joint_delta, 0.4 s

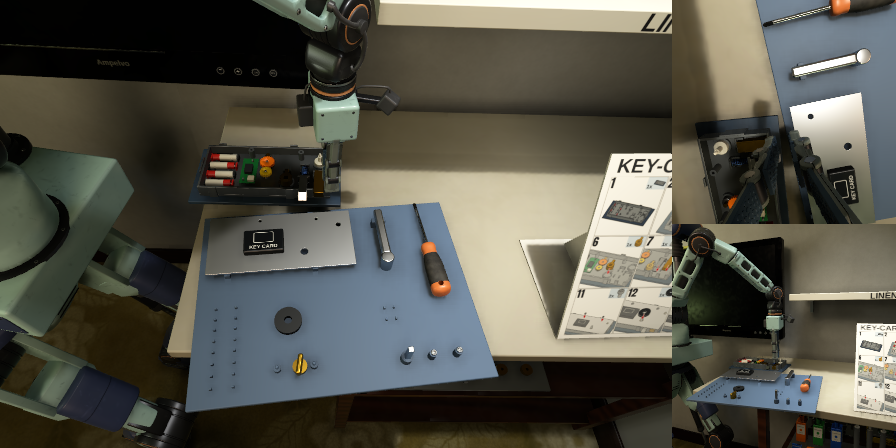R joints 7 38 50 107 -37 52 42, 433 243 101, 0 0 -100, 32 -95 0, 17. Torso joints 308. Base. Camera 506 -229 613, -7 59 -81, 99 17 3

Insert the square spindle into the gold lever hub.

R621516498466497525372500
